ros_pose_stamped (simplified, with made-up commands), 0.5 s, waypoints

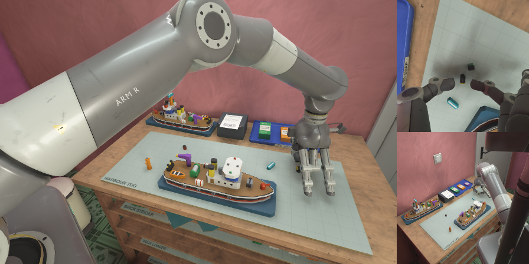R 771 -118 36, 0 0 -100, -71 -71 0, 30, tips 0 -28 158, 30 125 157, 0 25 160, -30 124 157. Base. Camera 191 -269 505, 56 64 -53, 73 -68 -5
pose: {position: {x: 0.7711, y: -0.1179, z: 0.0364}, orientation: {x: 0.924, y: -0.382, z: -0.001, w: 0.000}}
gripper: {position: 0.0301}
thumb: {thumb_x: 0.0000, thumb_y: -0.0280, thumb_z: 0.1581}
index: {index_x: 0.0303, index_y: 0.1246, index_z: 0.1568}
middle: {middle_x: 0.0000, middle_y: 0.0254, middle_z: 0.1600}
ring: {ring_x: -0.0303, ring_y: 0.1242, ring_z: 0.1572}
base: {forward: 0.0000, left: 0.0000, turn_left: 0.000}

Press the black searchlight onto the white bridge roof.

pose: {position: {x: 0.7702, y: -0.1177, z: 0.0211}, orientation: {x: 0.924, y: -0.382, z: -0.001, w: 0.000}}
gripper: {position: 0.0175}
thumb: {thumb_x: 0.0000, thumb_y: -0.0220, thumb_z: 0.1581}
index: {index_x: 0.0303, index_y: 0.1247, index_z: 0.1567}
middle: {middle_x: 0.0000, middle_y: 0.0183, middle_z: 0.1600}
ring: {ring_x: -0.0303, ring_y: 0.1243, ring_z: 0.1569}
